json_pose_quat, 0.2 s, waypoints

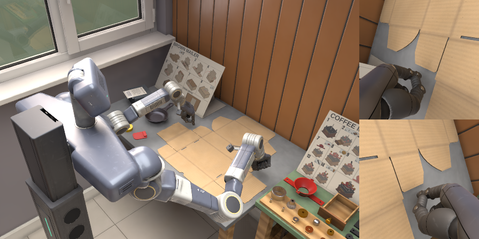R 626 -318 42, -11 -34 -93, 90 37 -24, 0, tips 33 78 95, 29 107 124, 5 40 64, -10 38 59, -22 38 55. L 669 180 43, -5 36 -93, -82 52 24, 0, tips 33 -78 94, 28 -106 124, 5 -40 64, -10 -38 59, -22 -38 55. Base. Camera -393 -818 1175, 57 55 -61, 70 -72 1
{"right": {"position": [0.626, -0.318, 0.042], "rotation": [0.049, 0.532, 0.827, -0.177], "gripper": 0.000, "thumb": [0.033, 0.078, 0.095], "index": [0.029, 0.107, 0.124], "middle": [0.005, 0.040, 0.064], "ring": [-0.010, 0.038, 0.059], "little": [-0.022, 0.038, 0.055]}, "left": {"position": [0.669, 0.180, 0.043], "rotation": [0.064, -0.457, 0.870, 0.173], "gripper": 0.000, "thumb": [0.033, -0.078, 0.094], "index": [0.028, -0.106, 0.124], "middle": [0.005, -0.040, 0.064], "ring": [-0.010, -0.038, 0.059], "little": [-0.022, -0.038, 0.055]}, "base": [0.000, 0.000, 0.000]}

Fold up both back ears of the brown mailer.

{"right": {"position": [0.627, -0.314, 0.031], "rotation": [0.075, 0.527, 0.816, -0.225], "index": [0.029, 0.110, 0.122]}, "left": {"position": [0.669, 0.172, 0.031], "rotation": [0.094, -0.458, 0.857, 0.218], "thumb": [0.033, -0.078, 0.095], "index": [0.029, -0.110, 0.122], "ring": [-0.010, -0.038, 0.058], "little": [-0.022, -0.037, 0.055]}}
